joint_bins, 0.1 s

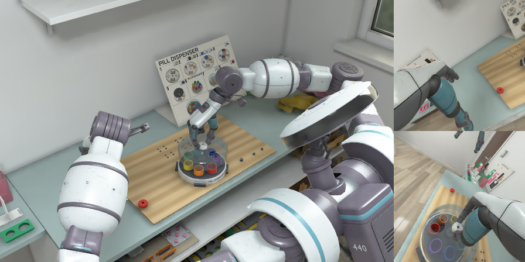R joints 127 48 -84 112 102 -60 -14, 677 -48 139, 0 -1 -100, 23 97 -1, 13, tips 21 33 153, 24 78 155, 9 55 78. L joints 125 81 -59 125 81 -88 43, 613 384 288, 0 0 -100, -100 0 0, 119, tips 22 14 152, 30 -130 154, 6 -130 154. Torso joints 279. Base. Camera -297 808 1147, 61 -52 -59, -65 -76 0

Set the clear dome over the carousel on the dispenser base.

127 128 128 128 127 129 128 0 128 128 128 128 128 128 128 128 128 128 128 128 128 128 128 128 255 128 128 128 128 128 128 128 128 128 128 128 128 128
